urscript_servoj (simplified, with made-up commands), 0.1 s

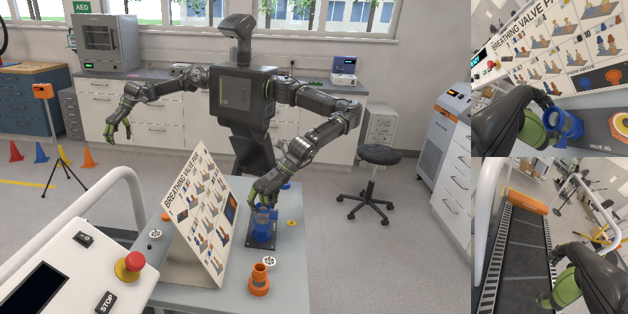R joints 22 69 -14 120 -128 78 -137, 454 -363 181, 1 3 -100, 99 -15 1, 64, tips 15 7 124, 24 86 126, 6 86 125, -10 41 66, -22 39 59. L joints 81 69 -90 86 106 -48 -32, 522 359 133, -1 1 -100, -75 66 1, 42, tips 15 -18 124, 24 -75 125, 7 -75 125, -10 -41 57, -21 -40 52. Torso joints 459. Base. Camera 1289 674 692, -79 -44 -43, -50 87 3
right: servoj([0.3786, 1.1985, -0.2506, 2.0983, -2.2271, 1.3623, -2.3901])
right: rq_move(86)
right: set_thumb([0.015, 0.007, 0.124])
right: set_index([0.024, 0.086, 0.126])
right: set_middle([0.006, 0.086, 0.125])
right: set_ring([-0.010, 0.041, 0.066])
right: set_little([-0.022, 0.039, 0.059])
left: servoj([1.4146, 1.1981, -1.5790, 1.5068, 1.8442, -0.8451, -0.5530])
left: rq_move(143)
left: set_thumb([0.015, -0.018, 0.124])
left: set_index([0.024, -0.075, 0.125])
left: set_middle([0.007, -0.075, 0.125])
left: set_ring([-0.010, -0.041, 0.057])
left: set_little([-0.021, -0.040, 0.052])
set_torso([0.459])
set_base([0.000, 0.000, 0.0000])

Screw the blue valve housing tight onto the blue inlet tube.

right: servoj([0.3703, 1.1976, -0.2521, 2.0968, -2.2335, 1.3542, -2.3890])
right: set_ring([-0.010, 0.041, 0.065])
right: set_little([-0.021, 0.039, 0.059])
left: servoj([1.3769, 1.0951, -1.5150, 1.2849, 2.0852, -1.0812, -1.0947])
left: rq_move(182)
left: set_thumb([0.016, -0.035, 0.121])
left: set_index([0.023, -0.066, 0.124])
left: set_middle([0.006, -0.067, 0.123])
left: set_ring([-0.010, -0.042, 0.056])
set_torso([0.463])
set_base([0.000, 0.000, -0.0001])
